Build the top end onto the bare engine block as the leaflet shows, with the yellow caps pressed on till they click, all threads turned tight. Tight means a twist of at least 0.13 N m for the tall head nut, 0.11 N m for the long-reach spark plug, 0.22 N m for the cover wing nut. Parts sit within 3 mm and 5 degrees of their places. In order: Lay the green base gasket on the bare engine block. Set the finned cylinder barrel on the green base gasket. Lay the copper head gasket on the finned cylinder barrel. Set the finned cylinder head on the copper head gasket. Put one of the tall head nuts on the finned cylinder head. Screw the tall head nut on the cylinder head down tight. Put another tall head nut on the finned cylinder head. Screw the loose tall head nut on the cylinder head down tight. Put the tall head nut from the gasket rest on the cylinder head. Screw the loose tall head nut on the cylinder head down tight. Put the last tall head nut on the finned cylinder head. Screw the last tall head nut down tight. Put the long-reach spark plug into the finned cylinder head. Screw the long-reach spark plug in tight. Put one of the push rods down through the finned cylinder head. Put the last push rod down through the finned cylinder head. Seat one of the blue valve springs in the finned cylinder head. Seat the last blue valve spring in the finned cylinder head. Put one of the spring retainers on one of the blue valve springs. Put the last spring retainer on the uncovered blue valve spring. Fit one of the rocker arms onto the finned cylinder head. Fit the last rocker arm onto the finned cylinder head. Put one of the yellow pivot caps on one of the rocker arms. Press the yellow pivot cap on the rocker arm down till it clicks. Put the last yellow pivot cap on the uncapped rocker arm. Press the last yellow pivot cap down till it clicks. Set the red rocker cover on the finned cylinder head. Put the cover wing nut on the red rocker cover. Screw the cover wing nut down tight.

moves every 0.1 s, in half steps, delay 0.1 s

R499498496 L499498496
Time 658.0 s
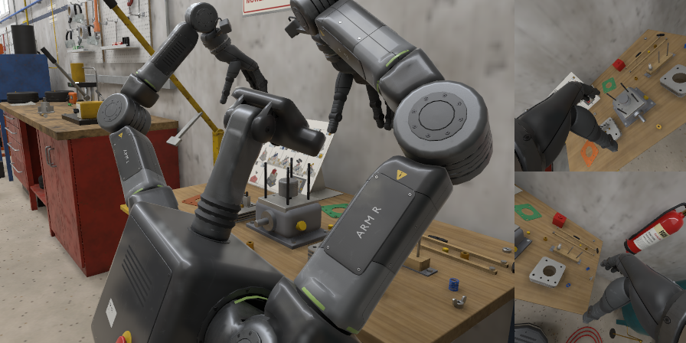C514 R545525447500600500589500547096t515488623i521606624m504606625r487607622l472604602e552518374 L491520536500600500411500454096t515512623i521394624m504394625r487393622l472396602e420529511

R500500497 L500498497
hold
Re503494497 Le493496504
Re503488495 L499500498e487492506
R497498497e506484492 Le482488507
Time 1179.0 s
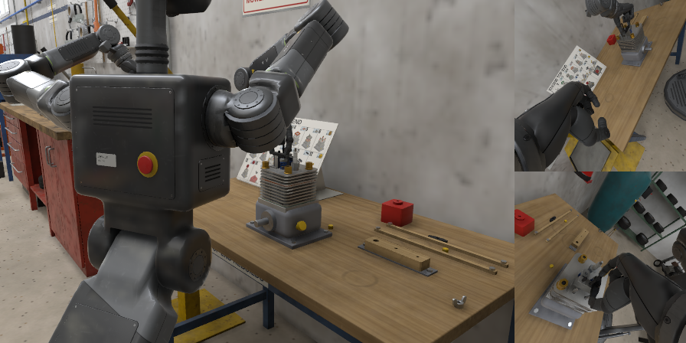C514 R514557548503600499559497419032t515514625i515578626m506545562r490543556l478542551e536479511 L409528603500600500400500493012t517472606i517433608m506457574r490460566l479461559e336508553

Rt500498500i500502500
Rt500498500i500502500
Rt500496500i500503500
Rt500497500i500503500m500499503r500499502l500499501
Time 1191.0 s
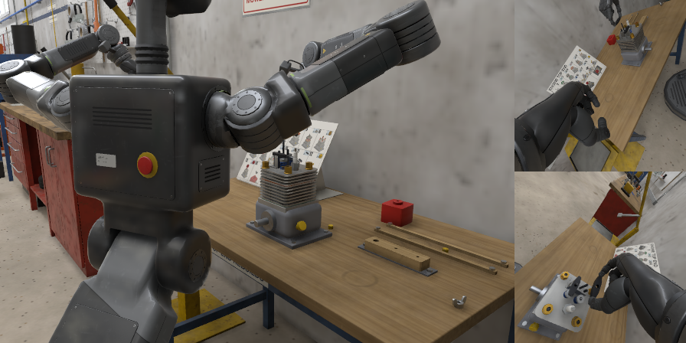C514 R520544553499600500441499581031t515515625i515577625m506545563r490542556l478542551e570485465 L409528603500600500400500493012t517472606i517433608m506457574r490460566l479461559e336509553

R501498497
hold
hold
hold
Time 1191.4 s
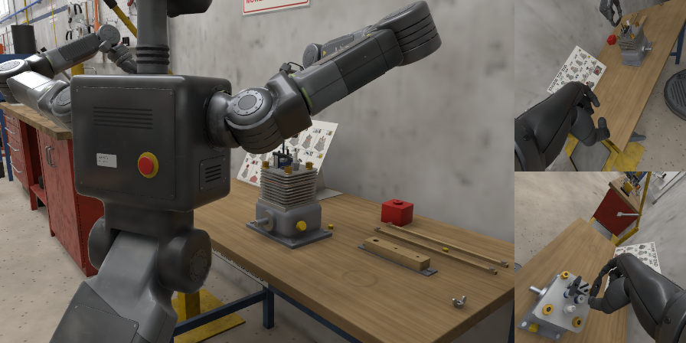C514 R520544553499600500441499581031t516515625i515577625m506545563r490543556l478542551e571485465 L409528603500600500400500493012t517472606i517433608m506457574r490460566l479461559e336509553

R504500498
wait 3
Rt500512498
hold
hold
R503500496502500499500
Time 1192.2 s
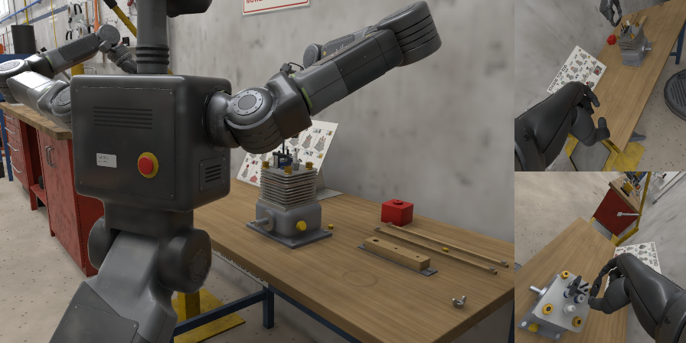C514 R521545553499600500441499581031t516515624i515577625m506545563r490543556l478542551e571486465 L409528603500600500400500493012t517472606i517433608m506457574r490460566l479461559e336509553

R503502496503498496500
R501506497
R501512497
R501520497
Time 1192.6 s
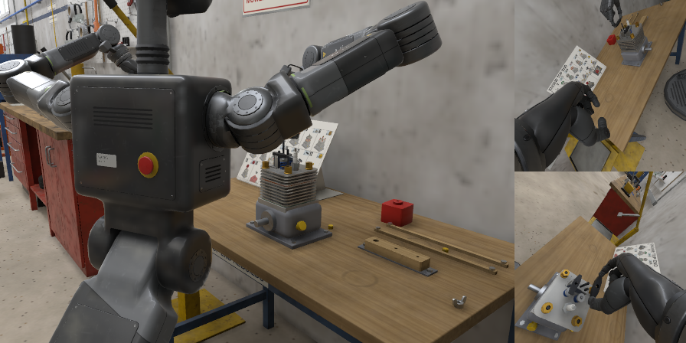C514 R521546553501600501440499580031t516515624i515577625m506545563r490543556l478542551e571486465 L409528603500600500400500493012t517472606i517433608m506457574r490460566l479461559e336509553

R501526497
R501530497
R501528497
R501520497
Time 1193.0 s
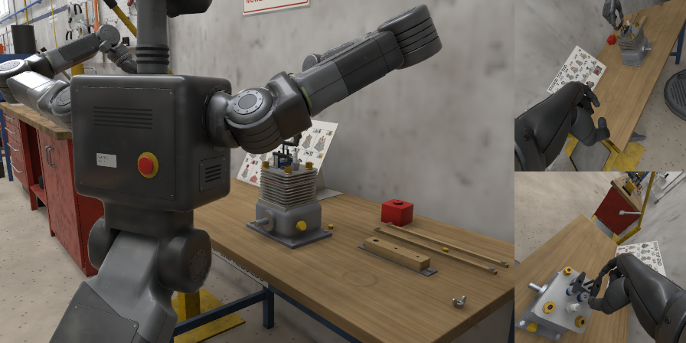C514 R521551553501600501440499580031t516515624i515577625m506545563r490543556l478542551e571487466 L409528603500600500400500493012t517472606i517433608m506457574r490460566l479461559e336509553

R502510499
R502508499
R501510497
R501514497
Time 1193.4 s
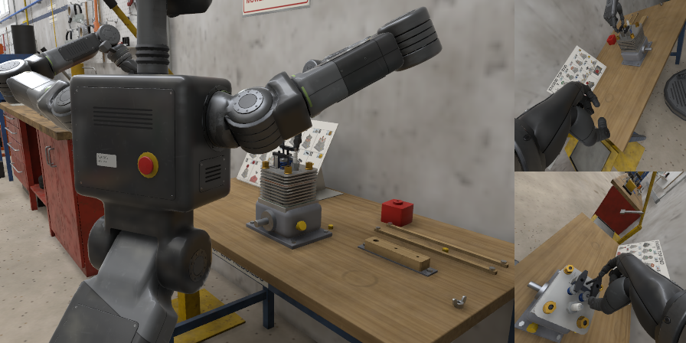C514 R521554553501600501440499580031t516515624i515577625m506545563r490543556l478542551e572488467 L409528603500600500400500493012t517472606i517433608m506457574r490460566l479461559e336509553

R501518497
hold
R501504497
Rt499512499
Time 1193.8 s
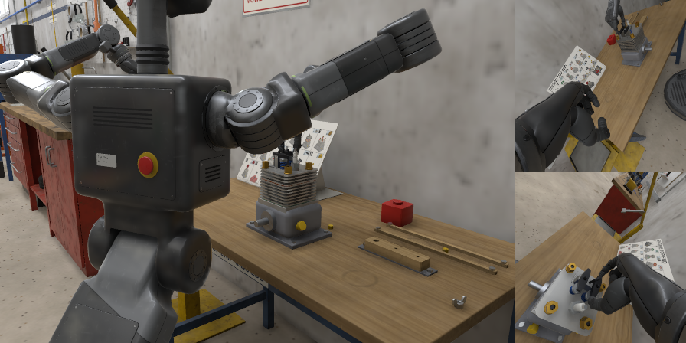C514 R521557553501600501440499580031t516515624i515577625m506545563r490543556l478542551e572489467 L409528603500600500400500493012t517472606i517433608m506457574r490460566l479461559e336509553

hold
hold
R502498499t500506499i500494499
Rt501500500i500500501
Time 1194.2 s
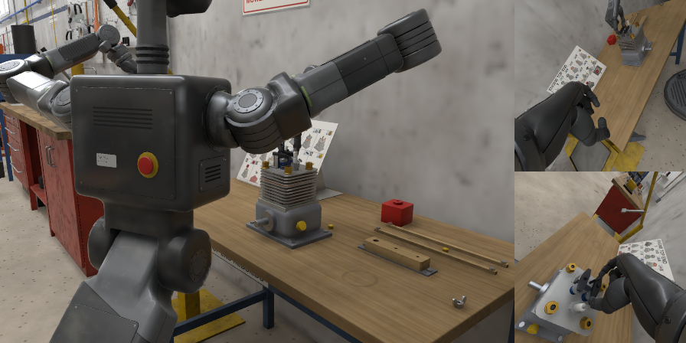C514 R521557553501600501440499580031t515515625i515577625m506545563r490543556l478542551e572489467 L409528603500600500400500493012t517472606i517433608m506457574r490460566l479461559e336509553

Rt501499500i500501500
Rt500499500i500501500
Rt500498500i500502500
Rt500497500i500503500
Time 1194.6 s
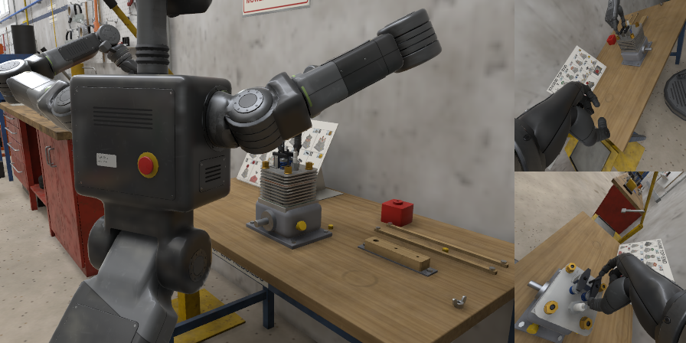C514 R521557553501600501440499580034t516513625i515579625m506545563r490543556l478542551e572489468 L409528603500600500400500493012t517472606i517433608m506457574r490460566l479461559e336509553

hold
Rm500499505r500500503l500499501
Rt499499500i500501500m500499506r500500504l501498505
Rm500500506r500496505l500499504
Rm500500506r500498505l501499506
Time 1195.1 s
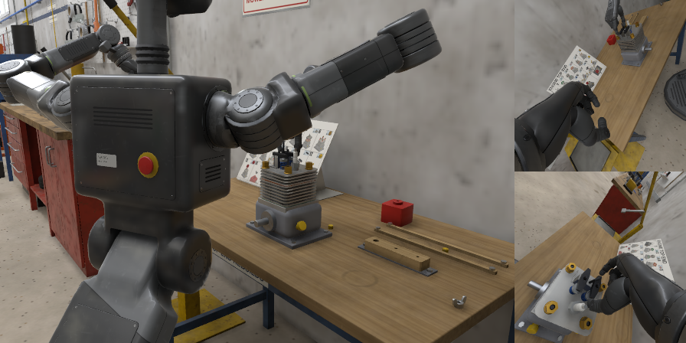C514 R521557553501600501440499580038t516511625i515582625m506544568r490543559l478540554e572489468 L409528603500600500400500493012t517472606i517433608m506457574r490460566l479461559e336509553

Rm500499505r500500503
Rm500499504r500501503l501499504
R501496497r500500502l500500502
R501478497
